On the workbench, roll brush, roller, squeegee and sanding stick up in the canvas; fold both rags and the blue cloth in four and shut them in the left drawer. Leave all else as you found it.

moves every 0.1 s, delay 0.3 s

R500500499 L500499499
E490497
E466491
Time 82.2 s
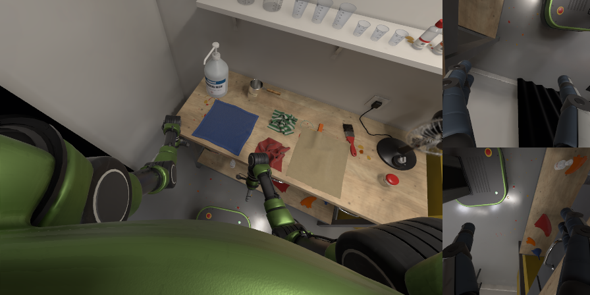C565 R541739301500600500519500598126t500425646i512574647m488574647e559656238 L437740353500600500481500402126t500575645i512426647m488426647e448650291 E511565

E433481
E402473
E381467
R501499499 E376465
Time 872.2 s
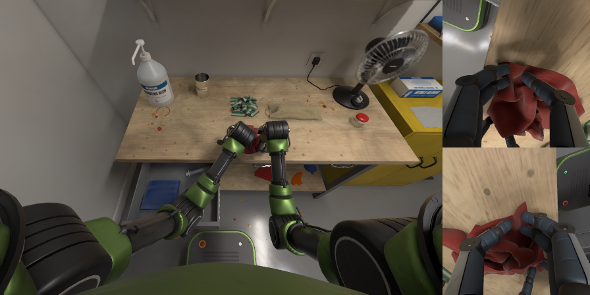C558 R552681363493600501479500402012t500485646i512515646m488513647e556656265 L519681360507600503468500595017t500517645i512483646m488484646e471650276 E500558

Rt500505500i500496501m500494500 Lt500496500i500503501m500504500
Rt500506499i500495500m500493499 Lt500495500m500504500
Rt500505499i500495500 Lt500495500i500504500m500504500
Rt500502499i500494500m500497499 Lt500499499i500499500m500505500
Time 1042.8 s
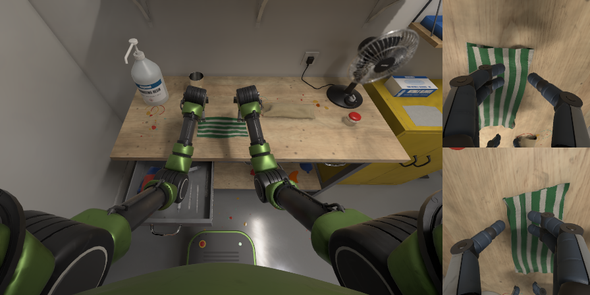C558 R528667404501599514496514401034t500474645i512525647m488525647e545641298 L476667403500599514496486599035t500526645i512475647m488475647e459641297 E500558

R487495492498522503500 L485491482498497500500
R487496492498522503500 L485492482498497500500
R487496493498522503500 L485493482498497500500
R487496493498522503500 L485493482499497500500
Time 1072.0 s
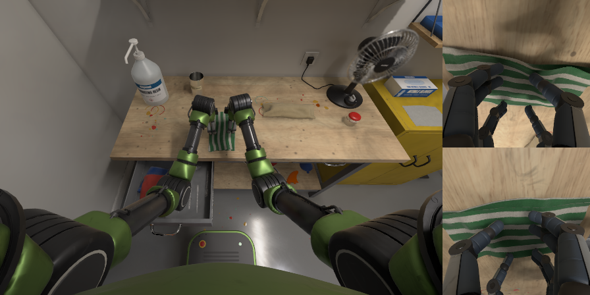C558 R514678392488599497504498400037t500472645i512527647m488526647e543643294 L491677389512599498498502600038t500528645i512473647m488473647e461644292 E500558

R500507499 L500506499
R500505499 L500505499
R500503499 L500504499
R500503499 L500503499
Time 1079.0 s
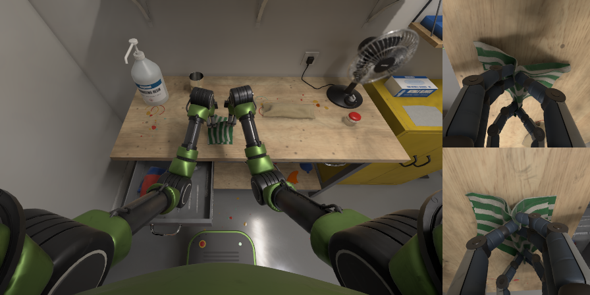C558 R513666391488599498503499400000t500495644i512507645m488505646e543641296 L491666389513599499499501600000t500506645i512490646m488492648e462642295 E500558

R499467490502502500500 L498467493502502501500
R498468489501502500500 L498468491502502501500
R498471489501502500500 L497471490501502500500
R498475490 L497475490501502500500
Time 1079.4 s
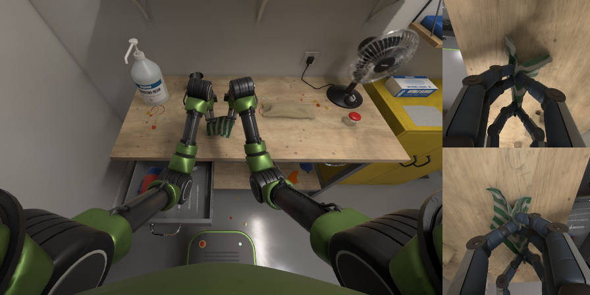C558 R513655390488599501500501400000t500495644i512507645m488505646e541640298 L491654388512599500502500600000t500506645i512490646m488492648e462640297 E500558

R498481491501501500500 L498481492
R499486493 L498486493501501500500
R500492495
hold
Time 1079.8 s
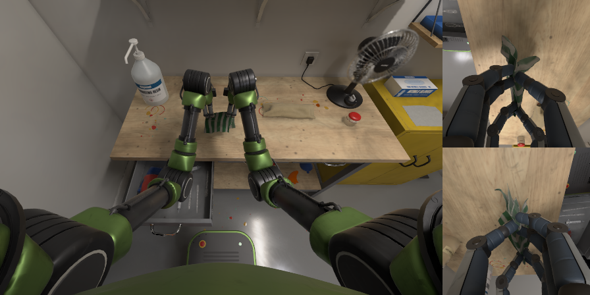C558 R512645387487599502498502400000t500495644i512507645m488505646e540639299 L490645386512599502504498600000t500506645i512490646m488492648e463639299 E500558

L500498499
hold
L500499499
hold
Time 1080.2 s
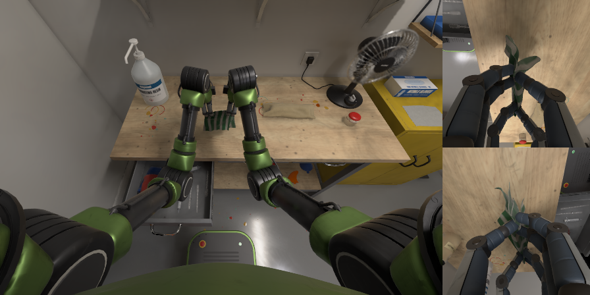C558 R512641385487599503497503400000t500495644i512507645m488505646e539638300 L489641384512599503505497600000t500506645i512490646m488492648e463639299 E500558

hold
hold
hold
hold
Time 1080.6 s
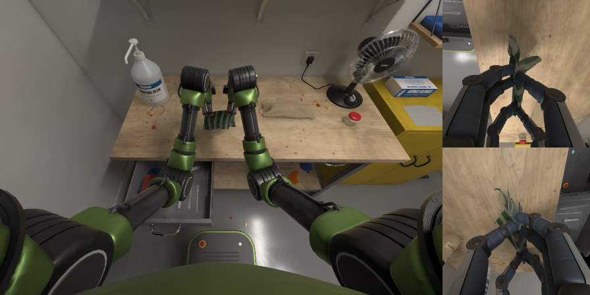C558 R512641385487599503497503400000t500495644i512507645m488505646e539638299 L489641384512599503505497600000t500506645i512490646m488492648e463639299 E500558

hold
hold
hold
hold
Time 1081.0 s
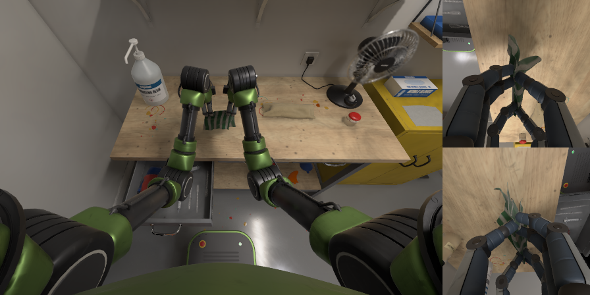C558 R512641385487599503497503400000t500495644i512507645m488505646e539638300 L490641384512599503505497600000t500506645i512490646m488492648e463639299 E500558

hold
hold
hold
hold
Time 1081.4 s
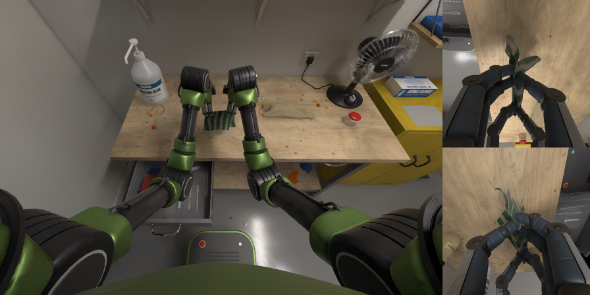C558 R512641385487599503497503400000t500495644i512507645m488505646e539638300 L490641384512599503505497600000t500506645i512490646m488492648e463639299 E500558

hold
hold
hold
hold
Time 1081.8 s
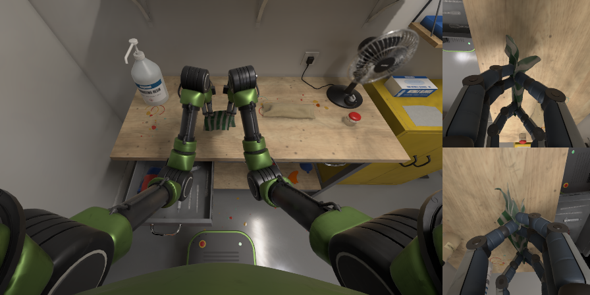C558 R512641385487599503497503400000t500495644i512507645m488505646e539638300 L490641384512599503505497600000t500506645i512490646m488492648e463639299 E500558

B498502500
B494509500
B489517500
B483526500
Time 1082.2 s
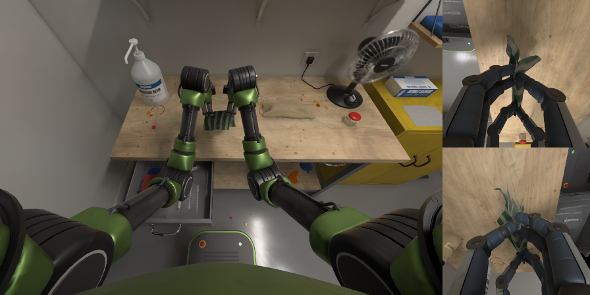C558 R512641385487599503497503400000t500495644i512507645m488505646e539638300 L490641384512599503505497600000t500506645i512490646m488492648e463639299 E500558

B477534500
B472541500
B469546500
B466550500
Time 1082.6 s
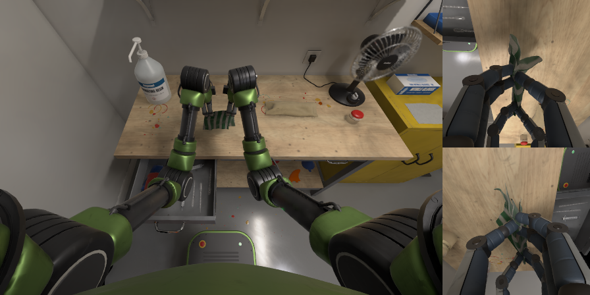C559 R511641384487599503497503400000t500495644i512507645m488505646e538638298 L489641383512599502505497600000t500506645i512490646m488492648e461639298 E500558

B464553500
B463554500
B463555500
B463555500
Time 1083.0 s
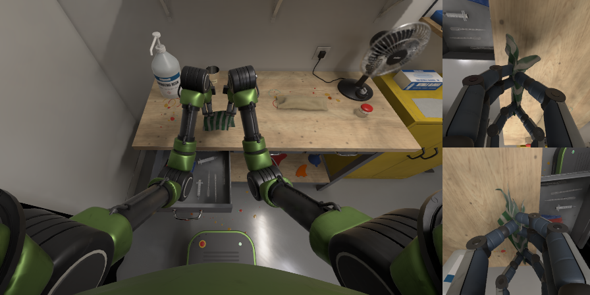C558 R512641384487599503497503400000t500495644i512507645m488505646e539638299 L489641384512599503505497600000t500506645i512490646m488492648e463639299 E500558

B465553500
B467548500
B470543500
B474538500
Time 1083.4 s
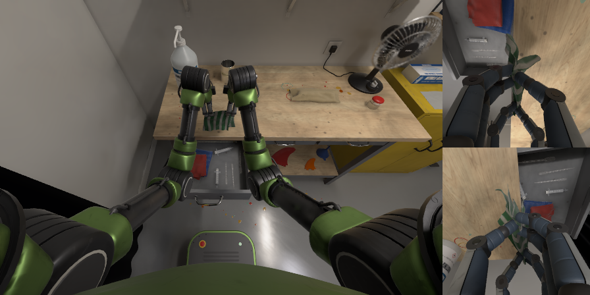C558 R512641385487599503497503400000t500495644i512507645m488505646e540638300 L490641384512599503505497600000t500506645i512490646m488492648e463639299 E500558

B480531500
B485523500
B490514500
B495506500
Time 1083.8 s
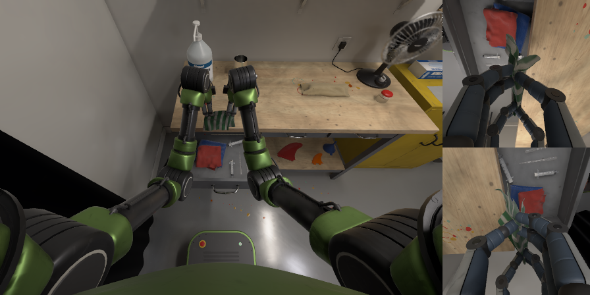C558 R512641385488599503497503400000t500495644i512507645m488505646e540638300 L490641384512599503505497600000t500506645i512490646m488492648e464639300 E500558

hold
hold
hold
hold
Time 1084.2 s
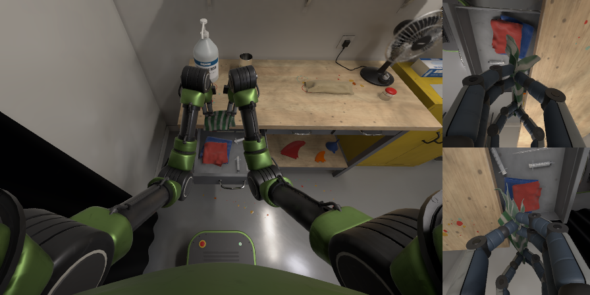C558 R513641385488599503497503400000t500495644i512507645m488505646e541638300 L490641384512599503505497600000t500506645i512490646m488492648e465639300 E500558

hold
L499499498
hold
hold
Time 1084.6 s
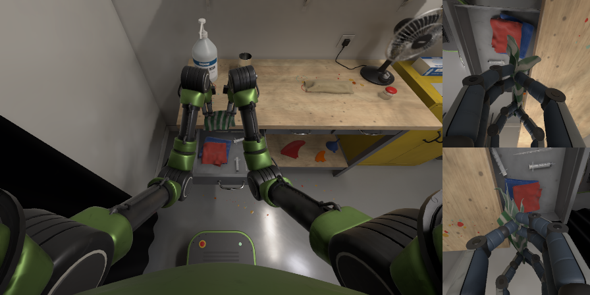C558 R512641385487599503497503400000t500495644i512507645m488505646e539638299 L489641384512599503505497600000t500506645i512490646m488492648e463639299 E500558

hold
hold
hold
hold
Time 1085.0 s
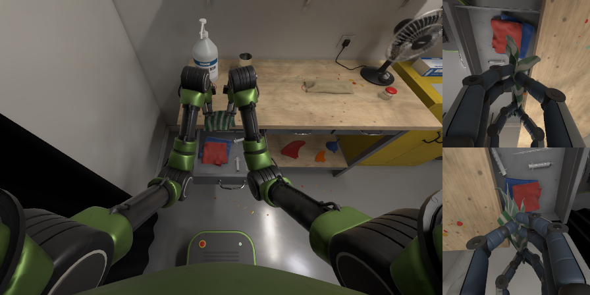C558 R512641385488599503497503400000t500495644i512507645m488505646e540638300 L490641384512599503505497600000t500506645i512490646m488492648e463639299 E500558

hold
hold
hold
hold
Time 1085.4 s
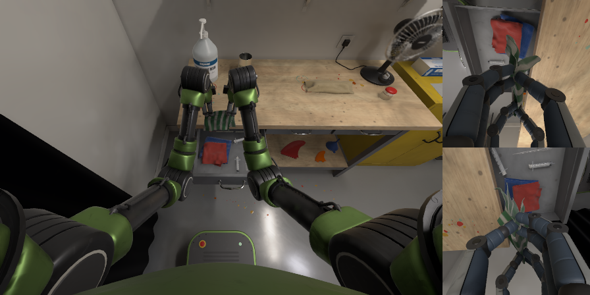C558 R512641385487599503497503400000t500495644i512507645m488505646e540638300 L490641384512599503505497600000t500506645i512490646m488492648e463639299 E500558

hold
R498499492 L498499492
R496500485 L496500485
R494501476 L494501476
R493501470499500500500 L492501469499500500500
R493502466 L492502466
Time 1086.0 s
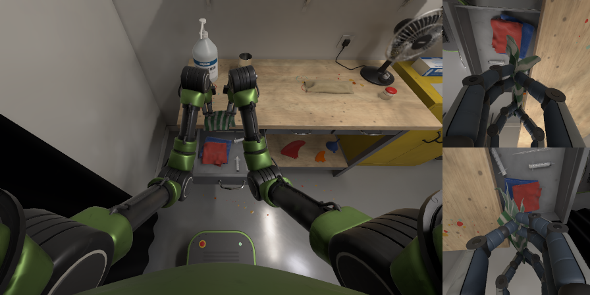C558 R512641384487599503497503400000t500495644i512507645m488505646e539638299 L489641383512599503505497600000t500506645i512490646m488492648e463639299 E500558

R492502465499501500500 L492503465498501500500
R493503465499501500500 L492504465
R493504465 L492504465
R493505465499500500500 L493505465499500500500
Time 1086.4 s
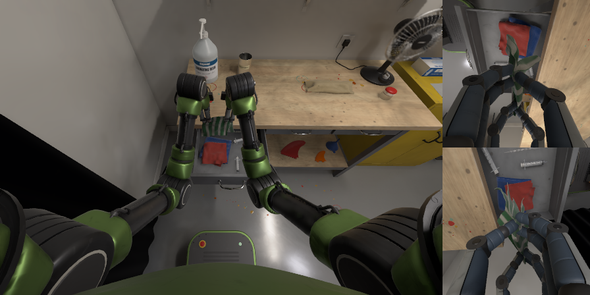C558 R509642375487599503497502400000t500495644i512507645m488505646e539642294 L487641374512599502505497600000t500506645i512490646m488492648e461643293 E500558

R494506465498500500500 L493506465
R495506465 L494507465498500500500
R495506465 L494507465
R496507465 L495507466
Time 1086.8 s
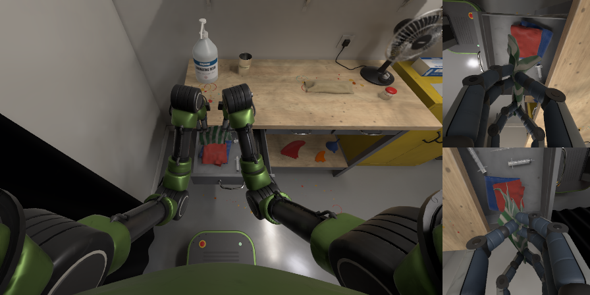C558 R507643363487599502496502400000t500495644i512507645m488505646e539646286 L485643362512599501506498600000t500506645i512490646m488492648e459648285 E500558

R496508465499501499500 L496507465499501501500
R497508465 L496508465
R497508465498500500500 L497508465498501500500
R498508465498500500500 L497509466
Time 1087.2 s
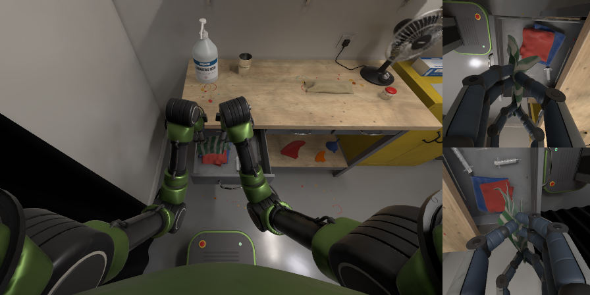C558 R505646351487599501496500400000t500495644i512507645m488505646e540650278 L482646351513599500505500600000t500506645i512490646m488492648e457652276 E500558

R499509465 L498509466
R500509465 L499509465498500500500
R500508465498500500500 L500508465
R500508466 L500509465498500500500
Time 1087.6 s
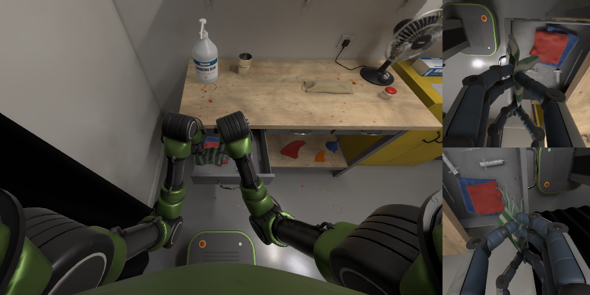C558 R504649339488599500496499400000t500495644i512507645m488505646e542654270 L481649339512599498506501600000t500506645i512490646m488492648e454656266 E500558

R500509466498500500500 L500509466498500500500
R501510466497500500500 L500510466498500500500
R501512466 L500511467497500500500
R501515469497500500500 L500515469
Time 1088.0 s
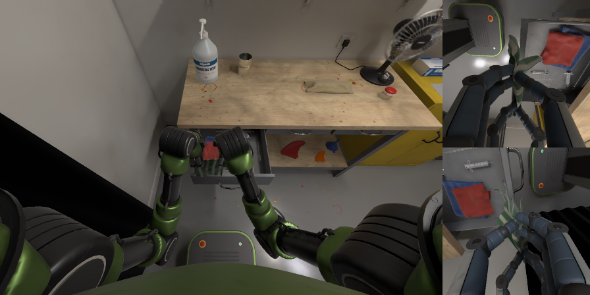C558 R503652327488599498496497400000t500495644i512507645m488505646e546656261 L481652327513599497506503600000t500506645i512490646m488492648e451658255 E500558

R500519472497500500500 L500519472497500500500
R500525480 L500526479
R500530487498500500500 L500530487498500500500
R501533494498500500500 L500533494498500500500
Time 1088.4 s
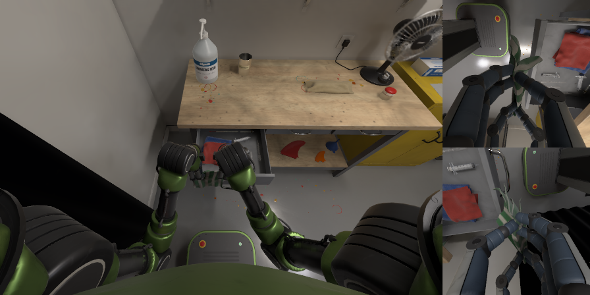C558 R503656316488599495496495400000t500495644i512507645m488505646e551658253 L481656316513599494506505600000t500506645i512490646m488492648e447658244 E500558

R501532500 L500532500
R501525508 L500524508
R500516515 L500515515
R500508517 L500507517
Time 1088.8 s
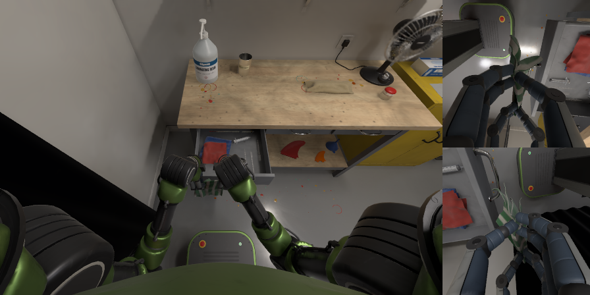C558 R503666311488599492496492400000t500495644i512507645m488505646e558658246 L481666310513599491506508599000t500506645i512490646m488492648e441657234 E500558

R500503515 L500503515
R501500509 L500501509
hold
hold
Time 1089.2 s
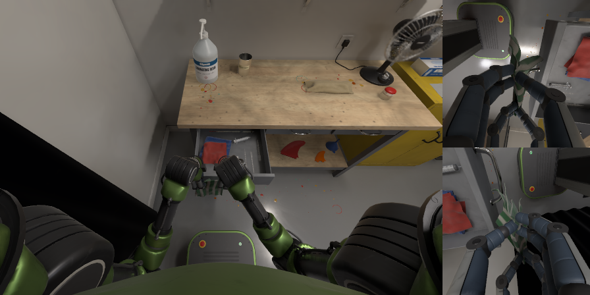C558 R503673315488599492495491401000t500495644i512507645m488505646e558658245 L481673314513599490506509599000t500506645i512490646m488492648e442657233 E500558

hold
hold
hold
hold
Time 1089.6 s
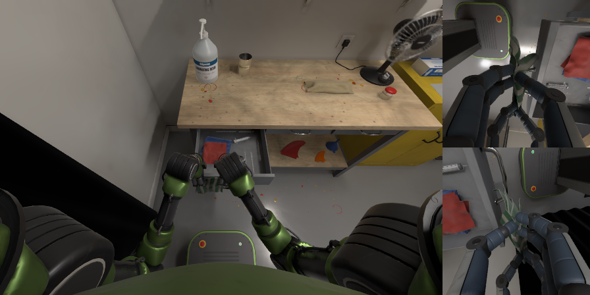C558 R503673317488599492495491400000t500495644i512507645m488505646e557658246 L481673317513599490506509599000t500506645i512490646m488492648e443658235 E500558

hold
hold
hold
hold
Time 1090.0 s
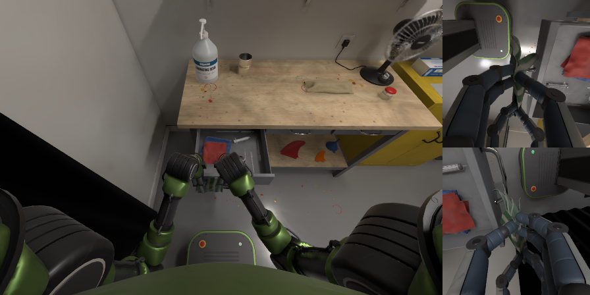C558 R503673317488599492495491400000t500495644i512507645m488505646e557658246 L481673317513599490506509599000t500506645i512490646m488492648e443658235 E500558

hold
hold
hold
hold
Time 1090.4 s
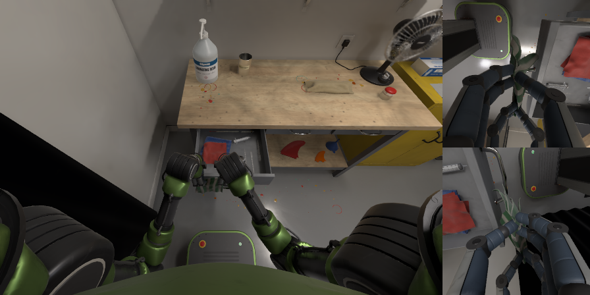C558 R503673317488599492495491400000t500495644i512507645m488505646e557658246 L481673317513599490506509599000t500506645i512490646m488492648e443658235 E500558

hold
R500501503 L500500503
R500502507 L500502507
R500503513 L500503513
R500504517 L500505516
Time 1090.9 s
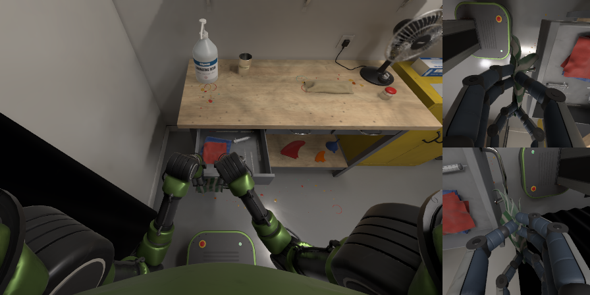C558 R503673317488599492495491400000t500495644i512507645m488505646e557658246 L481673317513599490506509599000t500506645i512490646m488492648e443658235 E500558

R500505519 L500506519
R500506519 L500506519
R501506519 L500506519
R501507519 L500507518
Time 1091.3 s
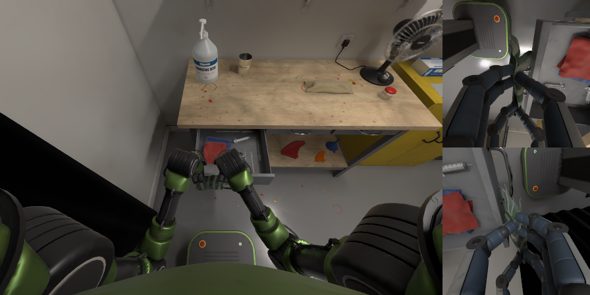C558 R503675322488599492495491401000t500495644i512507645m488505646e556658248 L481675322513599490506509599000t500506645i512490646m488492648e444658238 E500558

R501508518 L500507518
R500508518 L500508518
R500508518 L500508518
R500508518 L500509518
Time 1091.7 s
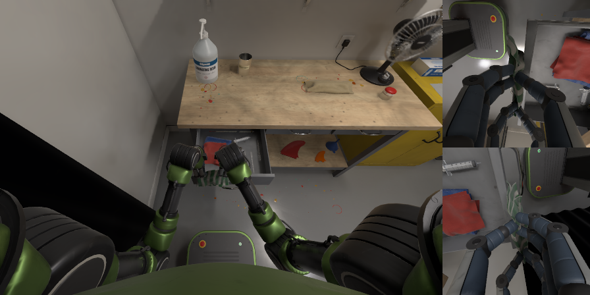C558 R503677329488599492495491401000t500495644i512507645m488505646e553658251 L481677328513599490506509599000t500506645i512490646m488492648e446658243 E500558

R501509518 L500509518
R500509517 L500509518
R500510517 L500510517
R500510517 L500510517
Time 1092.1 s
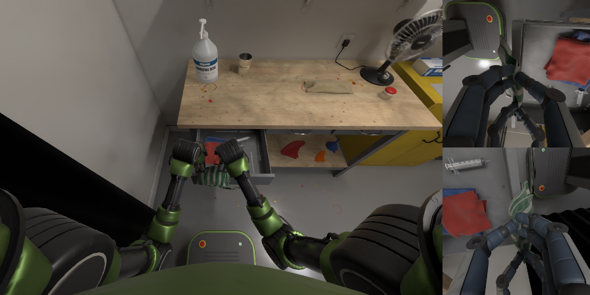C558 R503680336488599492495491401000t500495644i512507645m488505646e551657255 L481681335513599490506509599000t500506645i512490646m488492648e448658247 E500558

R501511517 L500511517
R501512516 L500512516
R501513515 L500513515
R500513514 L500514514
